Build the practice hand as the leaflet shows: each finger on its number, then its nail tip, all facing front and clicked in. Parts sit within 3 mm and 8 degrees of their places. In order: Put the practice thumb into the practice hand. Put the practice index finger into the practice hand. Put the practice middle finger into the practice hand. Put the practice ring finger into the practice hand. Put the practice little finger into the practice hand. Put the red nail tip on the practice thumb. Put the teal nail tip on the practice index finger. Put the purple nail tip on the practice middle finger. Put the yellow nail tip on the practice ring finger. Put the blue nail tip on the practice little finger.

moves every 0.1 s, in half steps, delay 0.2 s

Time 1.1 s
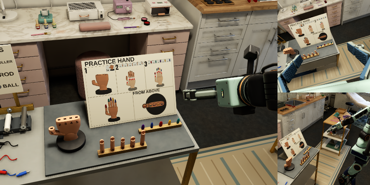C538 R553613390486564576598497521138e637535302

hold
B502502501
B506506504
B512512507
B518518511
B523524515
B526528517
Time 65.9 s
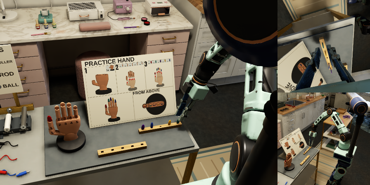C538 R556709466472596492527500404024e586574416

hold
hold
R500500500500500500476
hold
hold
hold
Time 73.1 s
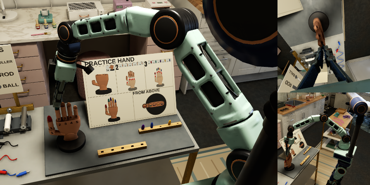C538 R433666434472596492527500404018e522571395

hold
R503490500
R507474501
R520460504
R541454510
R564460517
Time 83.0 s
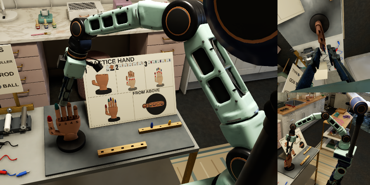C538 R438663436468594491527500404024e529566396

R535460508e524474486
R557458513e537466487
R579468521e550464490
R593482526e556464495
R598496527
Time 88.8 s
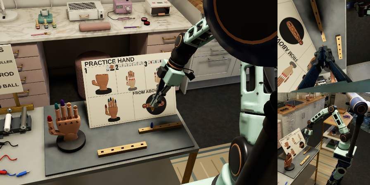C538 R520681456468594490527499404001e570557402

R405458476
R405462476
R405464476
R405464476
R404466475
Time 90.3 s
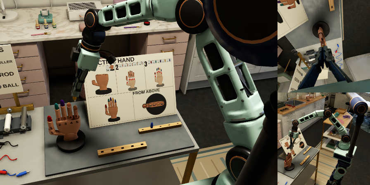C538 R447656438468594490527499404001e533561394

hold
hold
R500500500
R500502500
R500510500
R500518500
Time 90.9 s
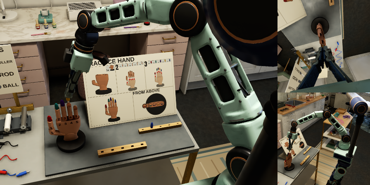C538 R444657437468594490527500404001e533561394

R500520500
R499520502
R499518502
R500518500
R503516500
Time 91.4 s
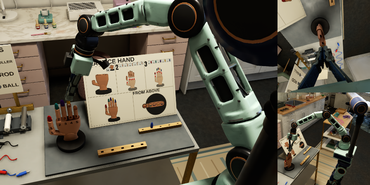C538 R444662437468594490527500404001e532563395

R503518500
R502522501
R502520501
hold
R500510500
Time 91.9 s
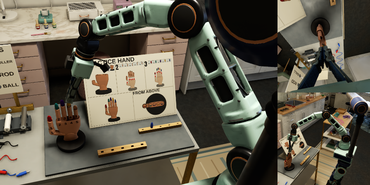C538 R444665437467594490527500404001e532564396

R500504500
R500498500
R500496500
hold
hold
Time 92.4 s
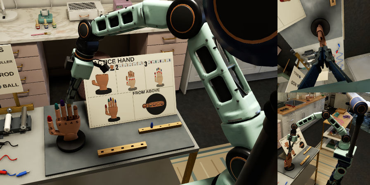C538 R444665437468594490527499404001e531564396

R500498500500500500518
hold
hold
hold
hold
hold
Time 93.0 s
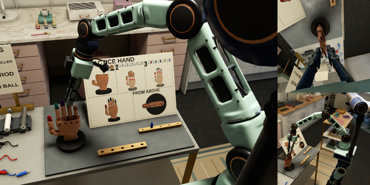C538 R444664437468594490527500404024e531564396

R503490500
R504474501
R520460504
R542456509
R564460517
R583476522
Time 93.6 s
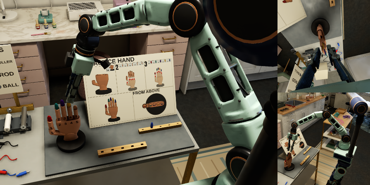C538 R447658438468594491527500404024e536560394

R596494522
R600506523
R597516524
R595526524500500497500e535488498
R592532524
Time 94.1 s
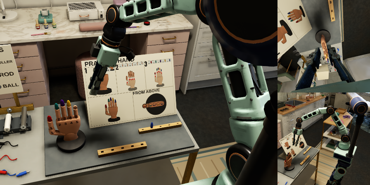C538 R471655443467594491527500404024e550552392

R590538523
R592544524
R589550522
R584556521
R581560521500500497500
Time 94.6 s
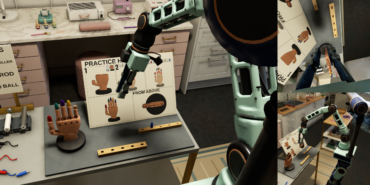C538 R495665450468594491527500404024e560552395

R577564520
R571570518501500498500
R564576517
R557580516501500498500
R548580511
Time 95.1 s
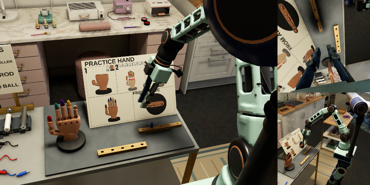C538 R518684455469594491527500404024e568558404

R535568508
R522554505
R512538505
R506524502
hold
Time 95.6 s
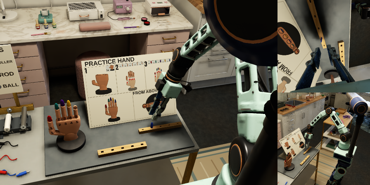C538 R526700457469595491527499404024e572568413

hold
hold
R502522501
R502542501
R502542501
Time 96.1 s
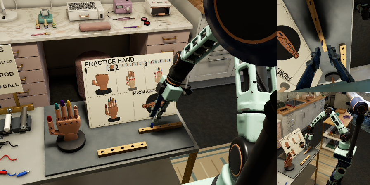C538 R526703457469595491527500404024e572569414

R500528500
R500516500
hold
hold
R501498498500500500476
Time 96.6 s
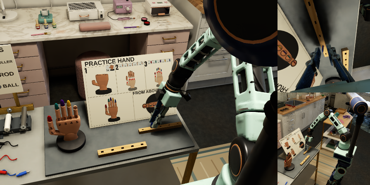C538 R527711457469595491527500404024e572574417

hold
R500500500
hold
hold
hold
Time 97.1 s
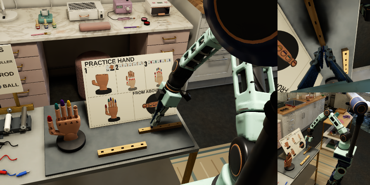C538 R527711457469595491527500404002e572574417

hold
hold
R500482500
R498462499
R490442497e486460470
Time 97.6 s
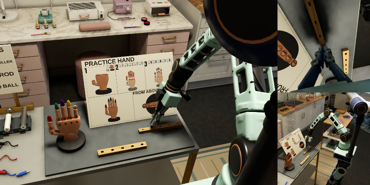C538 R527709457469595491527500404001e573573417

R478432495
R459426490
R440424484
R427430481
R420438480
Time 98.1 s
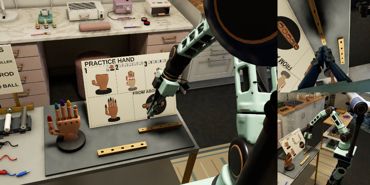C538 R518691455469595491527500404001e567561407

R417444481
R413448480
R414452478
R414456478
R411458478
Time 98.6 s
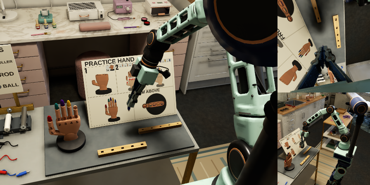C538 R494675449470595491527500404001e557556399

R407460477
R405464476
R405466476
R404470478
R405472476
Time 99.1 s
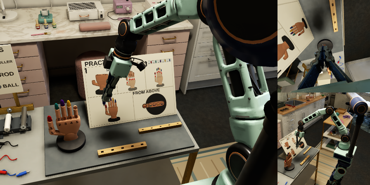C538 R471665444470595491527500404001e546556395

R416480479
R435488485
R455496489
R472504493
R487504497
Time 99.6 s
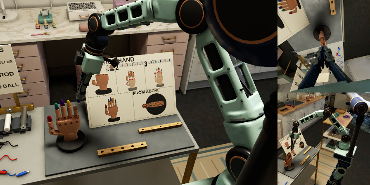C538 R451661439470595491527499404001e535560394

R496502499
hold
hold
R501510498
R501520498
R502524501
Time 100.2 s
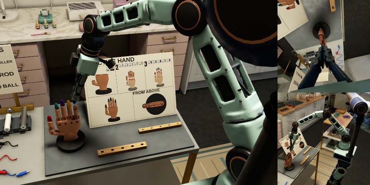C538 R449662438469595491527500404001e534561394

R500522503
R500518503
R500516500
R500516500
R502518501
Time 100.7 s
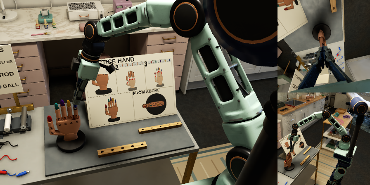C538 R449667439469595491527500404001e533563396

R503520500
R503520500
hold
R500510500
R500504500
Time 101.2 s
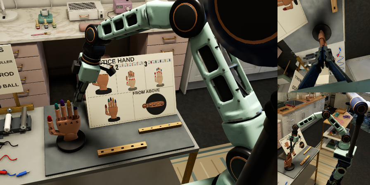C538 R450669439469595491527500404001e533563396

R500498500
hold
hold
R500498500500500500518
hold
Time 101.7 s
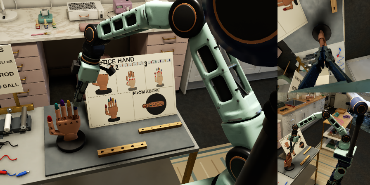C538 R450669439469595491527500404001e533563396

hold
hold
hold
hold
R500490500
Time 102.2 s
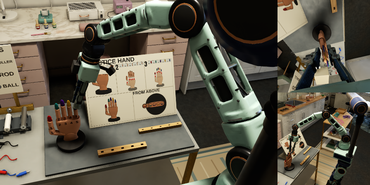C538 R450669439469595491527500404024e533563396

R500472500e500488487
R513456500500500500540
R535448498500500500540
R565450500500500500540
R588458498500500500540
R598470498498500499533
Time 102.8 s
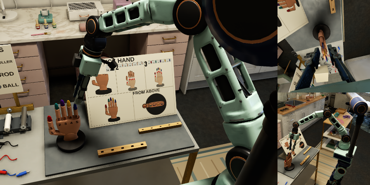C538 R455659438469595491527500404040e539556391

R602480499
R598486501
R582492498
R562496500
R541500500
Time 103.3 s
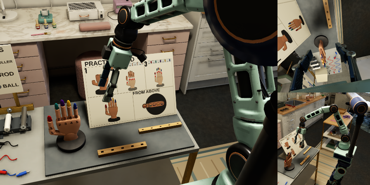C538 R480653438469595491527500404080e554546384

R524500499
R510500501
R503500500
hold
hold
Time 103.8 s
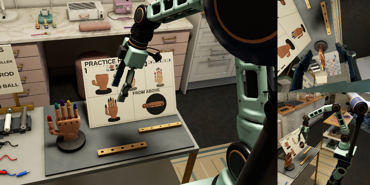C538 R489652438469595491527500404080e557545383

hold
hold
hold
hold
hold
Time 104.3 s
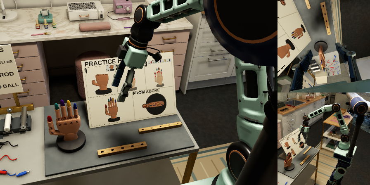C538 R489652438470595491527499404080e557545383

hold
hold
hold
hold
hold
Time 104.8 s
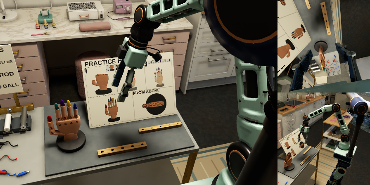C538 R489652438470595491527499404080e557545383

done
